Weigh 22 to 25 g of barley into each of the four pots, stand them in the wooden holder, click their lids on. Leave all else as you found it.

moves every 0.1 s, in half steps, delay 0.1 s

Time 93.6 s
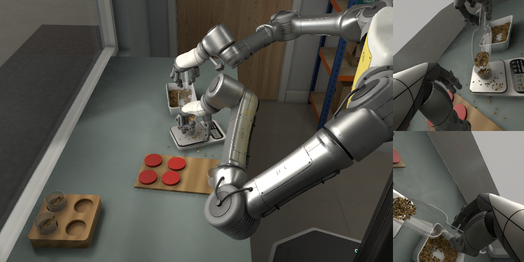C538 R490674550495592540400498490015t516535634i526566635m507566635r489547560e586637591 L500685489500600500582500443065t512490634i526408636m507409636r489457571e522668392

R505480472525500503500t498524491
R506474464531500504500t498523491
R503480475521500502500t498523491
R500502506494500498500t498523492
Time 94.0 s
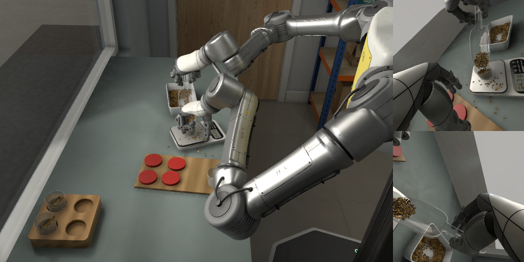C538 R491669545492582557401497490015t516535634i526566635m507566635r489547560e579636586 L500685489500600500582500443065t512490634i526408636m507409636r489457571e522668392

R498522532472500495500t498523492
R499528540463500496500t498523492e547506534
R500522532468500498500t498524492
R502510516t498524492
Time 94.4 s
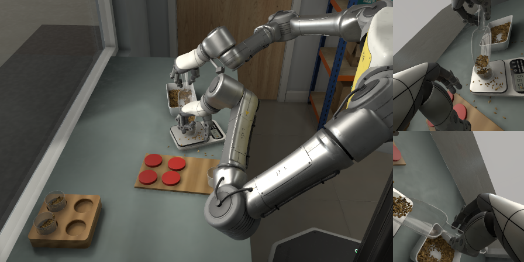C538 R490674550495591541400499490015t516535634i526566635m507566635r489547560e583636589 L500685489500600500582500443065t512490634i526408636m507409636r489457571e522668392

R501500503496500500500t498524491
Rt498524491
Rt498524491
Rt498523491
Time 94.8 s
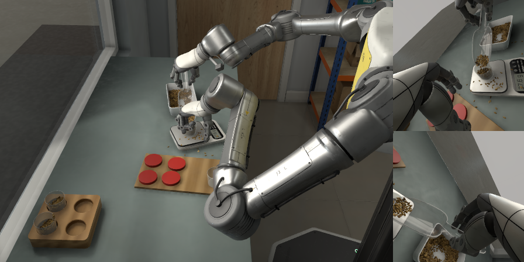C538 R490675551495593537400499490015t516535634i526566635m507566635r489547560e586637591 L500685489500600500582500443065t512490634i526408636m507409636r489457571e522668392

Rt498523491
Rt498523491
Rt498523492
Rt498523492
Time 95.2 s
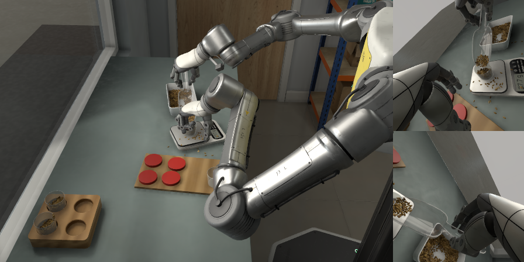C538 R490675551495593537400498490015t516535634i526566635m507566635r489547560e586637591 L500685489500600500582500443065t512490634i526408636m507409636r489457571e522668392

Rt498523492
R502496501t498523492
R500496511496500500500t498524492
R499494525487500499500t498524492
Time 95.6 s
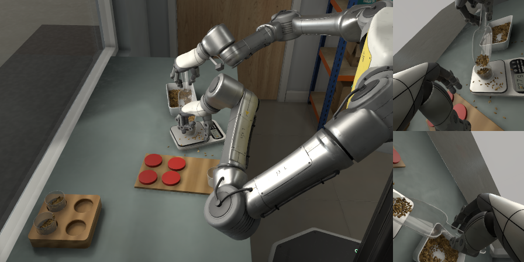C538 R490675551495593536400498490015t516535634i526566635m507566635r489547560e586637591 L500685489500600500582500443065t512490634i526408636m507409636r489457571e522668392

R495494552482500497500t498524491 L501500509
R491492576479500498500t498524491 L497500523
R488492594486500499500t498524491 L493500545
R487496604t498523491 L488502562
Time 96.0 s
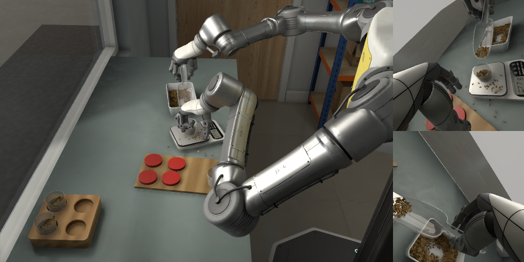C538 R488674564497597524400499490015t516535634i526566635m507566635r489547560e592634596 L499686492500600500582500443065t512490634i526408636m507409636r489457571e522668394

R485498608501500503500t498523491 L485504576
R487496609t498523492 L484504584
R487496603504500501500t498523492e507478509 L486502585
R488496596t498523492e500476506 L487504577501502503500
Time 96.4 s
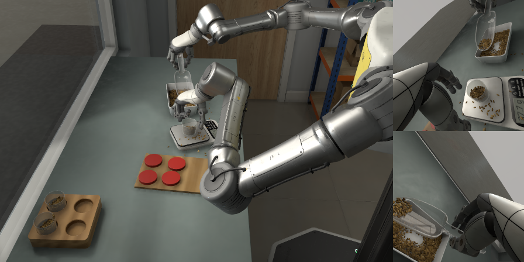C538 R485674588497597524400499490015t516535634i526566635m507566635r489547560e597630600 L496687510501600500582499443065t512490634i526408636m507409636r489457571e520667409

R490496575t498524492 L490510552
R495496552t498524491 L497516525502500501500
R497494525t498524491 L500510506
Rt498524491
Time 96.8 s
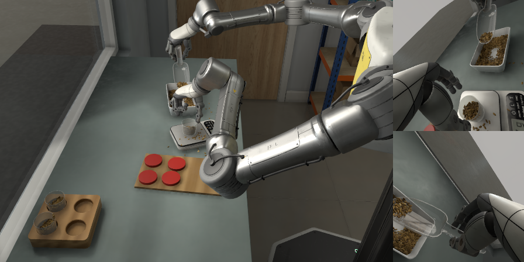C538 R483675603496597525400499490015t516535634i526566635m507566635r489547560e598626601 L494690520500600499582499443065t512490634i526408636m507409636r489457571e520665420

R501496496502500501500t498523491
Rt498523492
Rt498523492
Rt498523492
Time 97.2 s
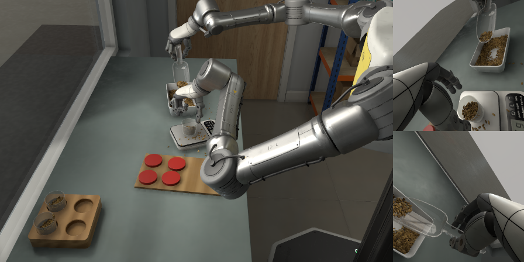C538 R483674603496597525400499490015t516535634i526566635m507566635r489547560e598626601 L494690520500600500582500443065t512490634i526408636m507409636r489457571e520665420

Rt498523492
Rt498524491
R503494499504500500500t498524491 L501504498
R503488503511500500500t498524491 L499512497
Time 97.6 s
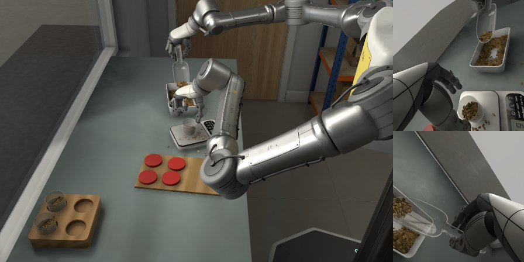C538 R483674603496597526400499490015t516535634i526566635m507566635r489547560e598626601 L494690520500600500582500443065t512490634i526408636m507409636r489457571e520665420

R503482508520500504500t498523492 L499522497
R504476512528500505500t498523492 L501534498e506506496
R503474514535500503500t498523492 L503538499
R504474512537500504500t498524492 L501530496
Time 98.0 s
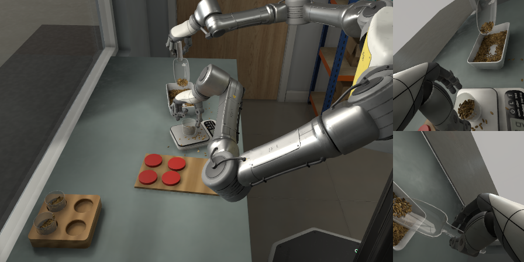C538 R483670607494591542401498490015t516535634i526566635m507566635r489547560e598625601 L493696520500600500582500443065t512490634i526408636m507409636r489457571e521666419

R505476509537500504500t498524492 L501518496t500497500i500503500m500503500
R505478509537502504500t498524491 L501506498t501495500i500505500m500505500
R504484506533502504500t498524491 Lm500506500
R504488501526500504500t498524491 Lt501496500i500505500m500506499
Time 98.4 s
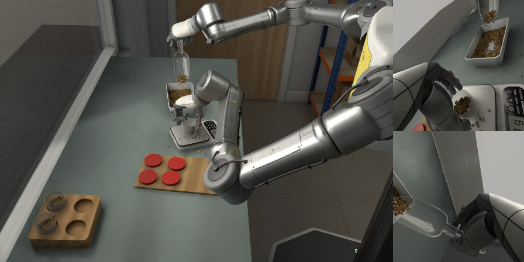C538 R484665610492576565400498490015t516535634i526566635m507566635r489547560e598626601 L493700520500600500582500443058t512487634i526412636m507412636r489457571e522668419

R504492500519500501500t498523491 Lt501496500i500505500m500506499
Rt498523491 L501498496t501496500i500505500m500505500
Rt498523492 Lt501496500i500505500m500505500
R501498498502500501500t498523492 Lt500501500i500506500m500499500
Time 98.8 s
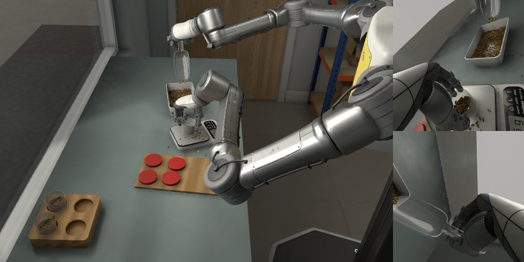C538 R484664611491568572401498490015t516535634i526566635m507566635r489547560e598627601 L493700520500600500582500443049t513483634i526417636m507418635r489457571e522668418

Rt498523492 Lt500499500i499501500m500501500
Rt498523492 Lt500493499i499502499m500503499r500500499
Rt498523492 Lt501486499i499504499m500506499r500500497
Rt498524492 Lt501485498i500506499m500506498
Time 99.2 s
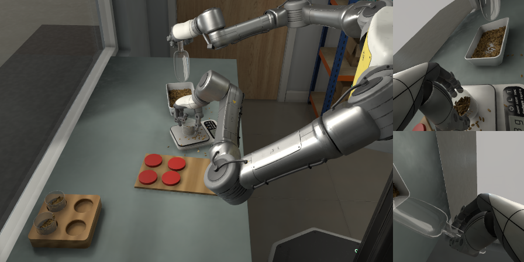C538 R484664611491568573401498490015t516535634i526566635m507566635r489547560e598627601 L493700520500600500582500443047t513483634i525419635m507420635r489457571e522668418

Rt498524492 Lt501487498r500500497
Rt498524491 Lt501487498i499508499m500508498r500500497
Rt498524491 Lt501487498r500500497
Rt498523491 Lt501487498r500500497
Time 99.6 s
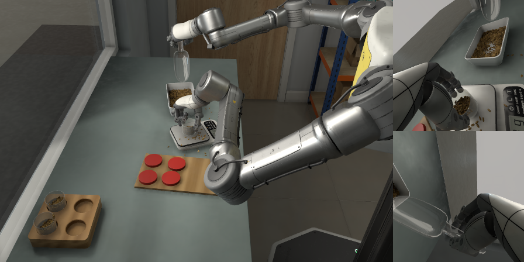C538 R484664611491568573401498490015t516535634i526566635m507566635r489547560e598627601 L493700520500600500582500443045t513481634i526419635m507420635r489457566e522668418

Rt498523491 Lt501486498r500499497
Rt498523492 Lt501486498m500507499r500499497
Rt498523492 Lt501486498r500499497
Rt498523492 Lt501486498r500499498
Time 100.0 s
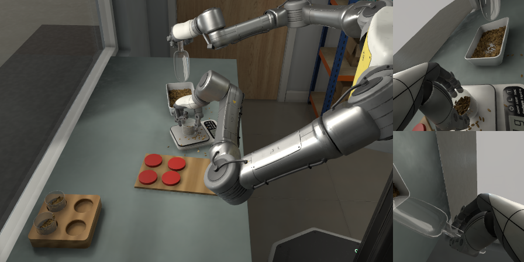C538 R484664611491568573401498490015t516535634i526566635m507566635r489547560e598627601 L493700520500600500582500443045t513482634i526420635m507420635r489456562e522668418

Rt498523492 Lt500486498
R502502494502500501500t498523492 L501492498t500486498r500498499
R502516490506498500500t498523492 L501476498t500486498
R502532484511498500500t498524492 L497456490500498500500t500486498
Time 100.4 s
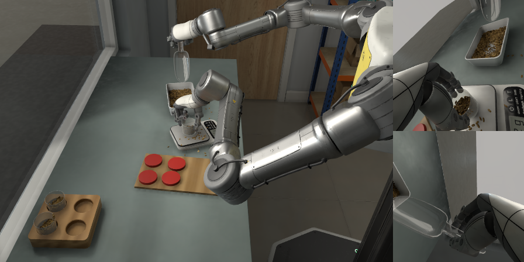C538 R484665611491567574401498490015t516535634i526566635m507566635r489547560e598628601 L493699520500600500582500443045t513482634i526420635m507420636r489454561e522668418

R504548478514498501500t498524492 L487436478500492500500t500486498i500507499
R503554475510498502500t498524492 L471436454500486500500t500486498
R504552480500500500500t498523491e494528487 L454460430500478500500t500486498e481486460
R501544486487500499500t498523491 L444482413500474500500t501485498i499508499m500508498e488492448
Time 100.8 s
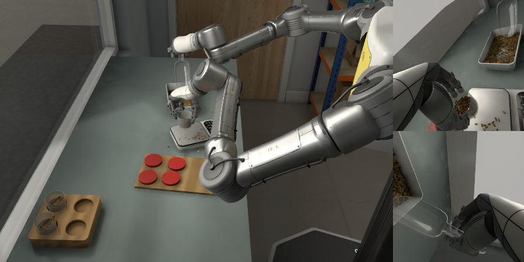C538 R484675607490562578401498488015t516535634i526566635m507566635r489547560e598635598 L489687513500600500586500449045t513482634i526420635m507420636r489453560e519665417

R501532498474500496500t498523491 L440494407500472500500t501485498e493498446
R502524505465500495500t498523491 L440496407498470499500t501485498e497498447
R502522505463500496500t498523492 L441498410497470501500t501485498e498496452
R501526498463500496500t498523492 L441498410499470502500t501485498
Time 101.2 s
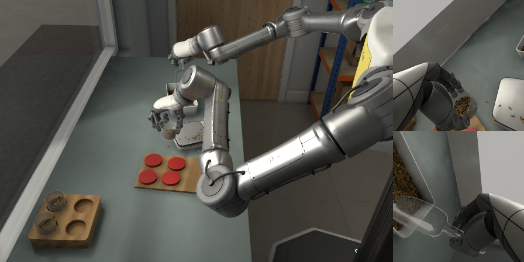C538 R484683606492574567401499489015t516535634i526566635m507566635r489547560e599636598 L477686496500600500594500466045t513482634i526420636m507420636r489453560e518664405

R503528488463500496500t498523492 L439496409500472500500t501485498
R504526478467498498500t498523492 L440496407500472500500t501485498
R505524472471500497500t498523492 L440496407499470502500t501485498
R506524468474500496500t498523492 L442498408497470501500t501485498e496486462
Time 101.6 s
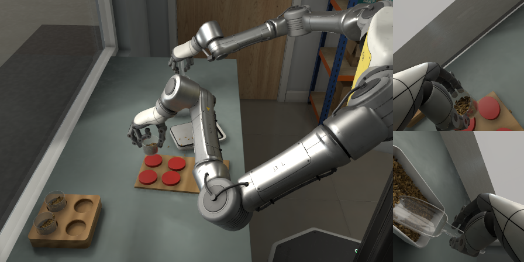C538 R485690604494589545401499489015t516535634i526566635m507566635r489547560e600635599 L464685477500600501599500487045t513482634i526420636m507421636r489453560e518664394

R507522462475500497500t498523492 L441498410498472499500t501485498e495484464
R506520464477500497500t498523492 L438496411500472500500t501485498e497486469
R505516470473500498500t498523492 L441496410499470502500t501485498e498486473
R504508484469500496500t498523492 L444496409499470502500t501485498e497484475
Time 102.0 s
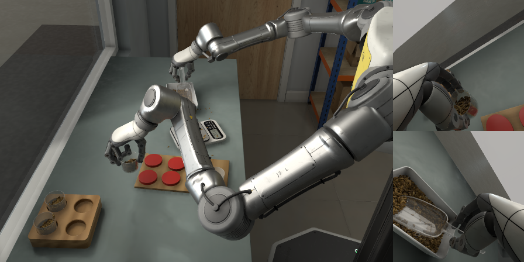C538 R486696595496597525401499489015t516535634i526566635m507566635r489547560e600637598 L449685455501600500599499512045t513482634i526420636m507421636r489453560e518661385

R502500505467500496500t498523492 L443496411499472502500t501485498e495484479
R499494519467500496500t498523492 L441498410499472502500t501485498e493484484
R498492527467500496500t498524492i497487495 L441498410499470502500t501485498e492482488
R494490526467500496500t498524492 L441496410499470502500t501485498e488478491
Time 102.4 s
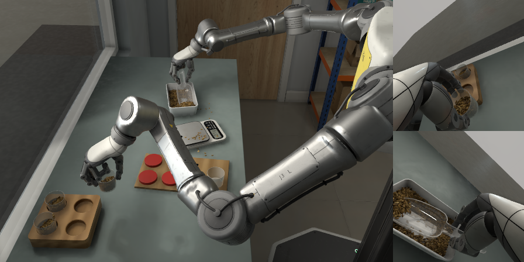C538 R486697595499600504401500490015t516535634i526566635m507566635r489547560e599634599 L437685438500600500595500531045t513482634i526420636m507421636r489453560e517658379

R495490519465500495500t498524492 L441496410500472500500t501485498
R492488510465500495500t498524491 L443500415499474502500t501485498
R494488504463502496500t498524491 L452510425499476502500t501485498
R496486494463502496500t498524491 L466522446499482502500t501485498
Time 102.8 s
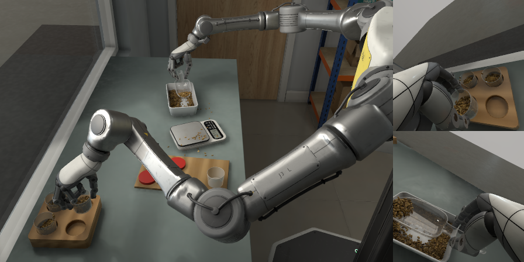C538 R484695598503597475401500489015t516535634i525566635m507566635r489547560e593632597 L423685416500600500585500553045t513482634i526420636m507421636r489453560e515653377

R501482486464500494500t498523491 L484530474t501485498
R504482480467500496500t498523491 L498528495499498502500t501485498
R505484481475500497500t498523492 L504514501t501485498
R505488487484500498500t498523492 Lt501485498
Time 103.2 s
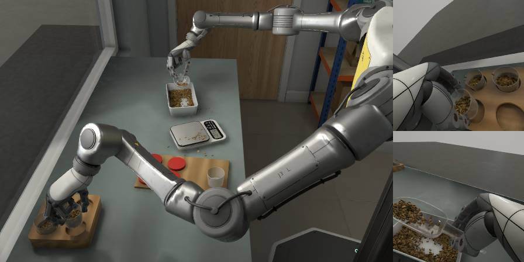C538 R483692595506587451401501490015t516535634i525566635m507566635r489547560e587633593 L419692411500600500582499558045t513482634i526420636m507421636r489453560e515654378

Rt498523492 Lt501485498
R503496497498500499500t498523492 Lt501485498
Rt497524491 Lt501485498
Rt497524491 Lt501485498m499507498
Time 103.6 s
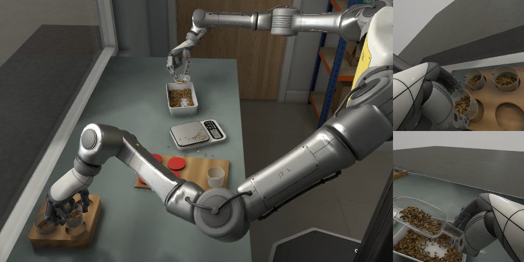C538 R484691593506584447401501490015t516535634i525566635m507566635r489547560e585634592 L419692411500600500582500558045t513482634i526420636m507421636r489453560e516654378

Rt497523491 Lt501485498
Rt497523492 Lt501485498
R505498498t497523492 Lt501485498
Rt497523492 Lt501485498
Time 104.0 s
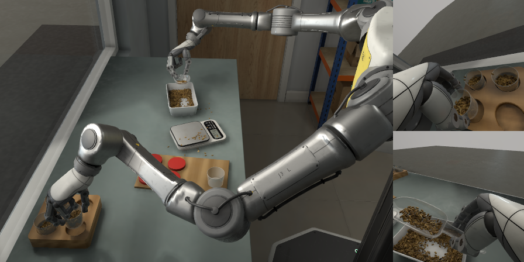C538 R484691593507584447401501490015t516535634i525566635m507566635r489547560e585634592 L419692411500600500582500558045t513482634i526420636m506421636r489453560e516654378

Rt497523492 Lt501485498
Rt497524491 Lt501485498
Rt497524491 Lt501485498
Rt497524492 Lt501485498
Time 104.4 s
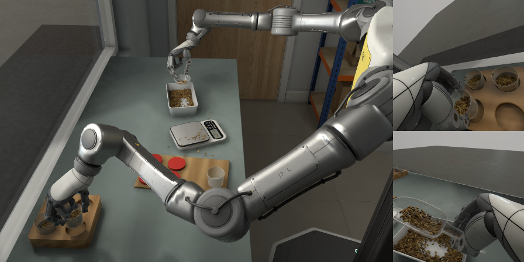C538 R484691593507584447401501490015t516535634i525566635m507566635r489547560e586634592 L419692411500600500582500558045t513482634i526420636m506421636r489453560e516654378

Rt497523492 L502498501t501485498
Rt497523492 L502508501t501485498m500507498
Rt497524491 L503518499t501485498
Rt497524491 L503526499t501485498
Rt497524491 L502530501t501485498
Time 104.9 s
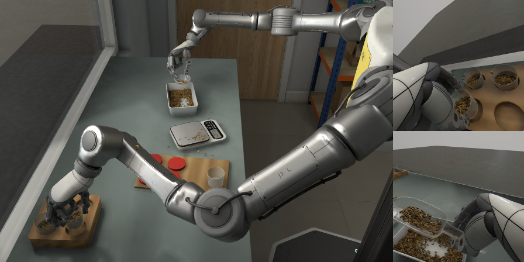C538 R484691593507584447401501490015t516535634i525566635m507566635r489547560e586634592 L419693412500600500582500558045t513482634i526420636m507421635r489453560e516655379

Rt497523492 L502528501t501485498
Rt497523492 L503522499t501485498
Rt497523492 L503512499t501485498
Rt497523492 Lt501485498
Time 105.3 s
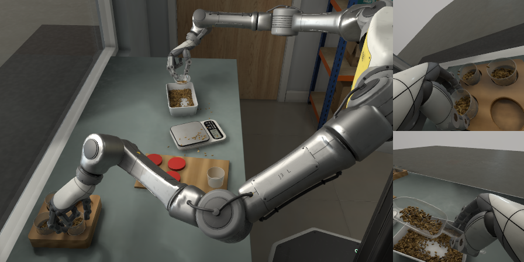C538 R484691593507584447401501490015t516535634i525566635m507566635r489547560e586634592 L419700412500600500582500558045t513482634i526420636m507421635r489453560e517657380

Rt497524492 Lt501485498
Rt497524492 Lt501485498
Rt497524491 L503498499498500499500t500488499i499506499m500506499
Rt496524491 Lt500495500i500502500m500502500
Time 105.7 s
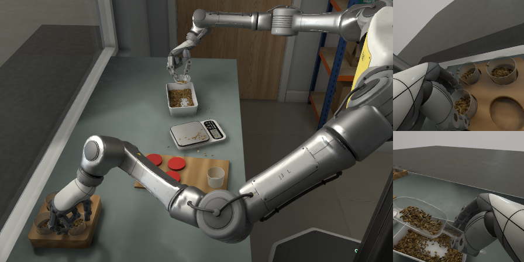C538 R484691593507584447401501490015t516535634i525566635m507566635r489547560e586634592 L419701412500600500582500558045t513482634i526420636m507421635r489453560e517657380

Rt496524491 Lt500500499i500499500m500499500
Rt496523491 Lt500501500
Rt496523491i498488495 Li500499500m500499500
Rt496523492 Lt500501500i500499500m500499500
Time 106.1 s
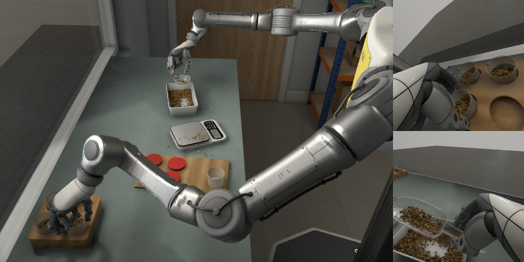C538 R484691593507584447401501490015t516535634i525566635m507566635r489547560e586634592 L419701412500600499582500558048t513483634i526419636m507419636r489453560e517657380

Rt496523492 Lt500502500i500497500m500497500
Rt496523492 Lt499505500i500493500m500493500r500501503
Rt496523492i499488496 Lt499507500i500491500m500490500r500502506
Rt496523492 Lt499504500r500503507
